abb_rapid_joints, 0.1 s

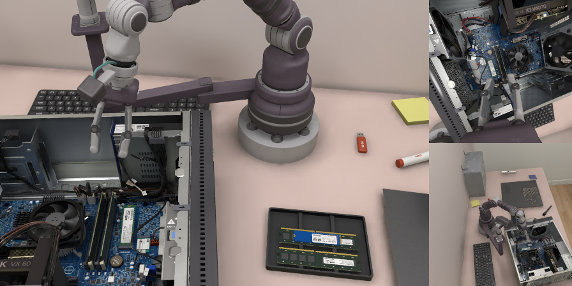R joints 57 36 -5 62 -8 63 136, 196 -325 209, 16 -27 -95, -17 -96 24, 27. Camera 699 -255 649, -73 12 -67, 17 98 -1
MoveAbsJ [57.2,35.8,-5.1,62.4,-8.2,63.4,135.7], vmax, fine, tool0;
g_MoveTo 27.1;

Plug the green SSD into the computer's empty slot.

Stop;
